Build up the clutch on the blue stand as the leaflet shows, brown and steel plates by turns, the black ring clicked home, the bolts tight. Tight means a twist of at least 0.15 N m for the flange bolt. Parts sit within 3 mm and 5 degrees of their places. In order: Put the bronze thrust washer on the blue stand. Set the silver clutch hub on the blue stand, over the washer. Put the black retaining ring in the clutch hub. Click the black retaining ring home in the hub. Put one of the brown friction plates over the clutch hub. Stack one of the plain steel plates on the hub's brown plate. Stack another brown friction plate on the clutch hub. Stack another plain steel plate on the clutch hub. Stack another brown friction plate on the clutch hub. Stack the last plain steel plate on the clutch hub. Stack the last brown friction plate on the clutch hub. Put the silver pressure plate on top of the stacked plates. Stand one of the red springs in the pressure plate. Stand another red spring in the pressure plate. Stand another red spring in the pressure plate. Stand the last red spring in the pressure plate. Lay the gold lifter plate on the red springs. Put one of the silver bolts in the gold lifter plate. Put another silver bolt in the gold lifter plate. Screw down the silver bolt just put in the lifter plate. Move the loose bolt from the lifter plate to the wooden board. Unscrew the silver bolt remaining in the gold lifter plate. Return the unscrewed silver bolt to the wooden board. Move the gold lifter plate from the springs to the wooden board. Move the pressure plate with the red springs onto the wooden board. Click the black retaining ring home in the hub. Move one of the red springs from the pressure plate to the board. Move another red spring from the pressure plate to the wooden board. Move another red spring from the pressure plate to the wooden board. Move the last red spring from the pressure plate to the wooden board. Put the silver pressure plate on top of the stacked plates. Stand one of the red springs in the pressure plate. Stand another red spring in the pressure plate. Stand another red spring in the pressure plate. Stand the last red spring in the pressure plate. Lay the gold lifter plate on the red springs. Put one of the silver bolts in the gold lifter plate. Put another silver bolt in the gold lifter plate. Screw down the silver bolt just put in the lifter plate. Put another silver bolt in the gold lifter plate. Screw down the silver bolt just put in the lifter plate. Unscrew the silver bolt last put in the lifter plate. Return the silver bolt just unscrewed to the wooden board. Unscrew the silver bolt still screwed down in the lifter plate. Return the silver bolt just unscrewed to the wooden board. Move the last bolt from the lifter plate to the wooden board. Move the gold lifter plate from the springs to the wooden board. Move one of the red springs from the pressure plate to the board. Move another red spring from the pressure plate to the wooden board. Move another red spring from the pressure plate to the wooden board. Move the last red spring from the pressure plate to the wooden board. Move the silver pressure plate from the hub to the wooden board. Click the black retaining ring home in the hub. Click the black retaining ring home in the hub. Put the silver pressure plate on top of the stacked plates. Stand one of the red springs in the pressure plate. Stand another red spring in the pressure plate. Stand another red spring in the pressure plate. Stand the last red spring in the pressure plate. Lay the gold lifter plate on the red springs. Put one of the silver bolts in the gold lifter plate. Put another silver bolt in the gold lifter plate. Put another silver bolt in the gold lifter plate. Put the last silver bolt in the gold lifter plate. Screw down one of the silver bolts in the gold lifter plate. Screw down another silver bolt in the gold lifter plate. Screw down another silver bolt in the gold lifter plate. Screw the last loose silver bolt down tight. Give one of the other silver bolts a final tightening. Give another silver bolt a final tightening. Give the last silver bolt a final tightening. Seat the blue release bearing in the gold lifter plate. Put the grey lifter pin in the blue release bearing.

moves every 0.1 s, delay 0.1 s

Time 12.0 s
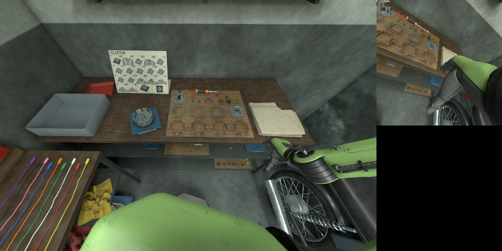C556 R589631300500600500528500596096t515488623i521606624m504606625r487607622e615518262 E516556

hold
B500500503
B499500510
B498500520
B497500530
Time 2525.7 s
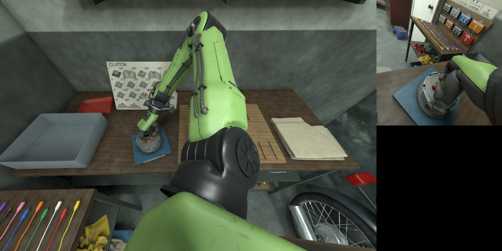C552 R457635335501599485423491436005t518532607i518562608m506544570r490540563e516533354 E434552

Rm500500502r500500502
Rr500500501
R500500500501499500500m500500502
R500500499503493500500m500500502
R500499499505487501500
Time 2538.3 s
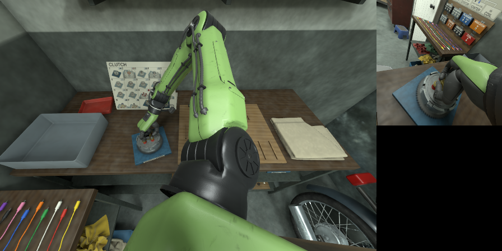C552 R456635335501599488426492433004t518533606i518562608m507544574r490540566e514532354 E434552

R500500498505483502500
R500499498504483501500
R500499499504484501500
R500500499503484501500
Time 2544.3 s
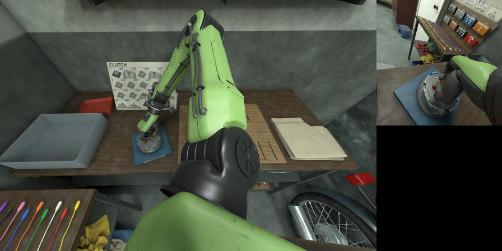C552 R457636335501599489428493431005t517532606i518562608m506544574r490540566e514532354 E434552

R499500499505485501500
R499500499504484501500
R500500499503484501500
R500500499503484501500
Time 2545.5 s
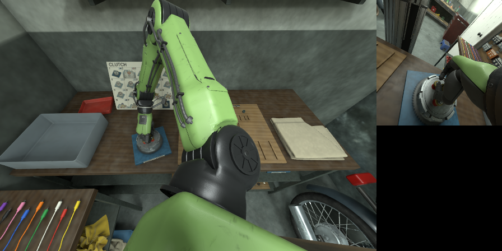C552 R457635334500600499490499400005t517532606i518562608m506544574r490540566e491525348 E434552

R500500500498485500500
R500500500497486500500
R501500500498491499500
hold
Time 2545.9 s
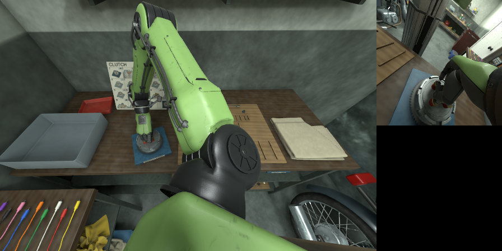C552 R457635334501600496512496401005t517532606i518562608m506544574r490540566e483526345 E434552

hold
Rt500504500i500496500
Rt500505500
Ri500495500
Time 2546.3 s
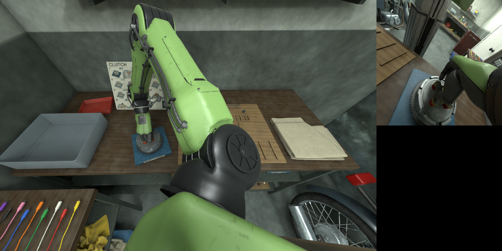C552 R457635334501600496513495401003t517534606i518560608m506544574r490540566e482527345 E434552

Ri500495500
R500499499t500497500i500495500
Rt500498499i500499499
R500500500t501502498i501497497m500500498r500500498
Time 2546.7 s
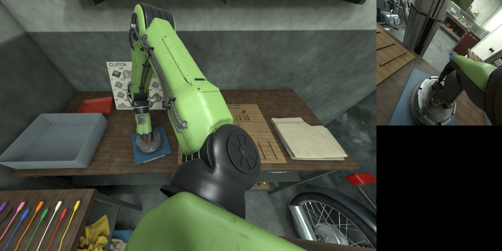C552 R457635334501600496513495401000t517535607i518556609m506544574r490540566e482526345 E434552

Rt501506497i501495496m500500497r500500497
Rt501506497i501494496m500500497r500500497
Rt501507497i502492496m500500497r500500497
Rm500500497r500500497
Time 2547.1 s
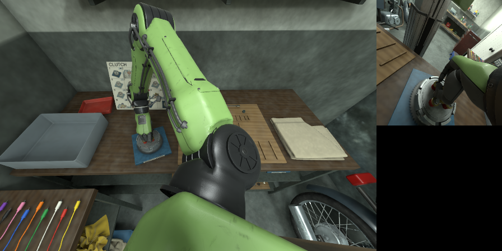C552 R457635334501600496513496401000t518535606i519556608m507544571r490540563e482526345 E434552

Rm500500497r500500497
R500500500500501500500m500500497r500500497
R501500500501507501500m500500497r500500497
R501500500503513501500
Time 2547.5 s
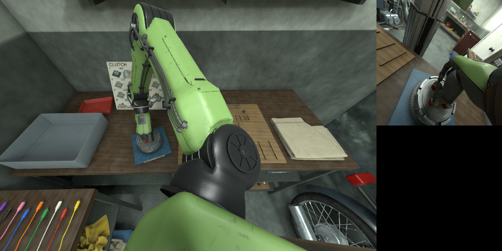C552 R457635334501600496511496401000t518536606i520556608m507544567r490540560e482526345 E434552

R501500500503516500500m500500497r500501498
R500500501502517500500
R500500501501517500500
R500500501500517500500m500501498r500501499
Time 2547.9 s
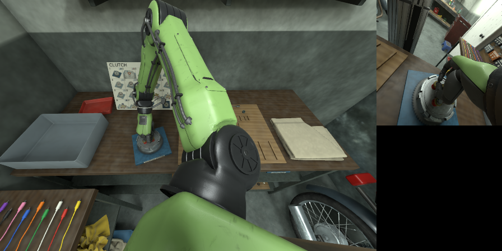C552 R457636334500600500487500401000t518536606i520556608m507544564r490541557e489526348 E434552

R500500501499517500500
R499500501499517500500
R500500501499517500500t501507496r499501499
R500500501498517500500
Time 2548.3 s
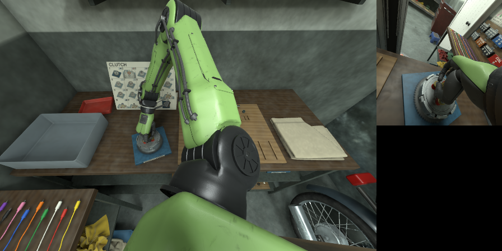C552 R456635335501600499463499407000t518536606i520556608m507545563r490542556e498526350 E434552

R500500501497517500500
R500500501496517499500
R500500501495516499500t500505498i499495497
R500501501495516499500t500504498
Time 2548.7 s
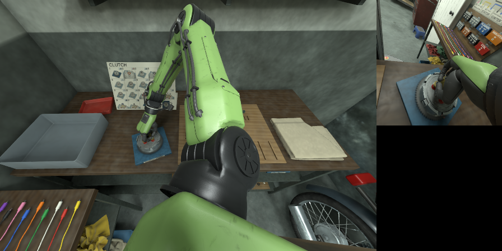C552 R457635335501600494440496420000t518536606i520556608m507545563r489543556e507529352 E434552

R500501502495516498500t501503499i500496498
R500500502495515498500t501502499i501497498
R499500501497510499500t500501499i500499499
Rt499499500i500501500
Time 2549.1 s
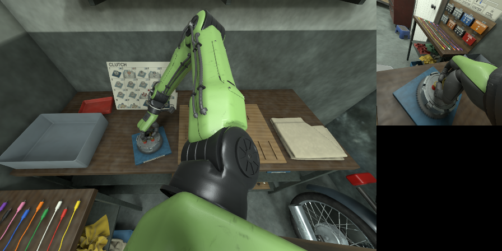C552 R457635335501599486424492436000t518536606i519556608m507545563r489543556e515532354 E434552

Rt499498500i500502500
R500500500500500500500t500496500i500504500
Rt500498500i499505500m500499504r500499504
Ri499503500m500499506r501498506
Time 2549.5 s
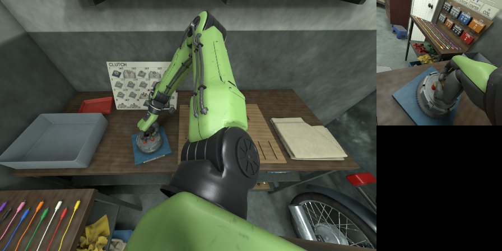C552 R456635335501599486423492437004t518533606i519559608m507545563r489543556e516533354 E434552

Rm500500506r501497507
Rm500500506r500499506
Rm500500506r500500504
Rm500499504
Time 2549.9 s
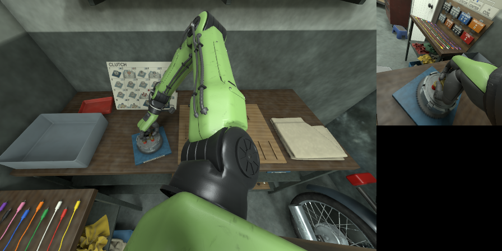C552 R456635335501599486423492437004t518533606i518561608m507544570r490540564e516533354 E434552

Rm500500502r500500501
Rm500500501r500500501
R500500500500499500500
R500500499502493501500
R500500499505486502500
R500500498506484502500
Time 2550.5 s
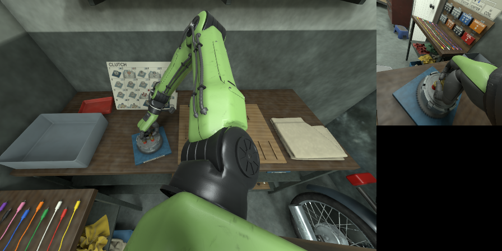C552 R456635335501599487426492433004t518533606i518561608m507543574r490540566e515532354 E434552

R500500498505484501500
R500499498504483501500
R500499499504483501500
R500500499503483501500
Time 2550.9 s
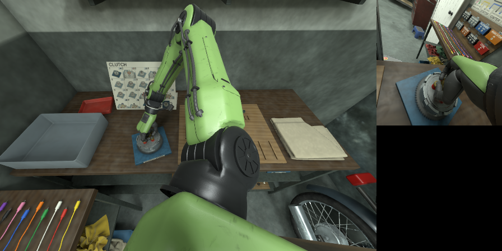C552 R457635335500600495445496417004t518533606i518561608m507543574r490540566e507529352 E434552

R500500499502484500500
R500500499502484500500
R500500499501483500500
R500500500501483500500
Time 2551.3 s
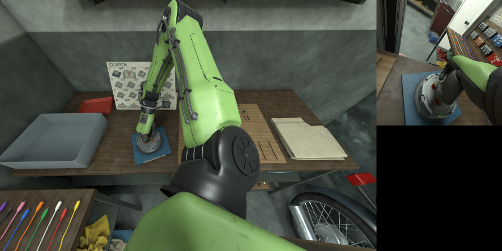C552 R457635334500600499467499406004t518533606i518561608m507543574r490540566e498526350 E434552

R500500500500483500500
R500500499499484500500
R500500499498484500500
R501500500497483500500
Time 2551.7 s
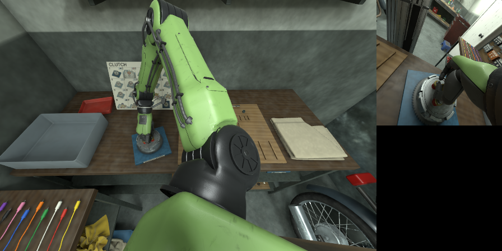C552 R457635334500600499492499400004t518533606i518561608m507543574r490540566e489525347 E434552

R500500500497485500500
R500500499498491500500
hold
hold
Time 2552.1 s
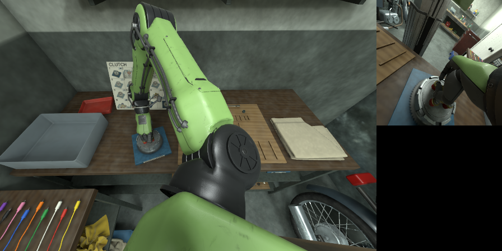C552 R457635334500600496513496401004t518533606i518561608m507543574r490540566e482526345 E434552

Rt500504501i501496500
Ri501495500
Ri501495500
Rt500498500i500495500
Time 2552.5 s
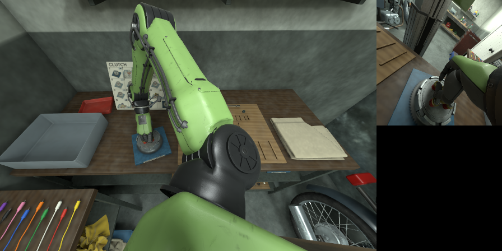C552 R457635334500600495513495401001t518535607i519558608m507543574r490540566e482526345 E434552

Rt500498499i500499499
Rt500502498i500497498m500500499r500500499
Rt500505497i501495496m500500497r500500497
Rt501507497i502493496
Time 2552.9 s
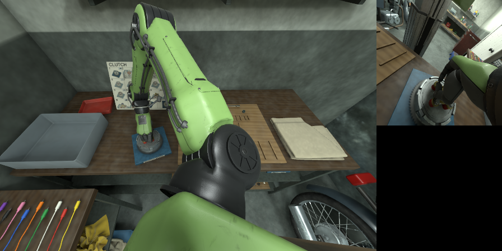C552 R457635334501600496513495401000t518535606i519556608m507544574r490540566e482526345 E434552

Rm500500497r500500497
Rt500508497i501492496m500500497r500500497
Rt500508496m500500497
R500500500502506500500m500500497r500500497
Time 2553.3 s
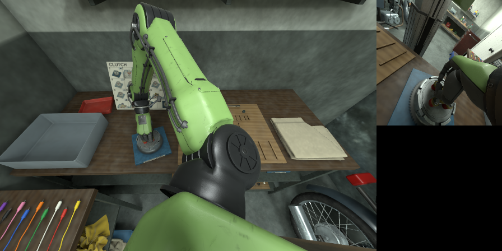C552 R457635334501600496513495401000t518535606i520556608m507544570r490541562e482526345 E434552

R500500501503513500500m500500497r500501497
R500500501503517500500
R500500501502517500500m500500497r500501497
R500500501501517500500
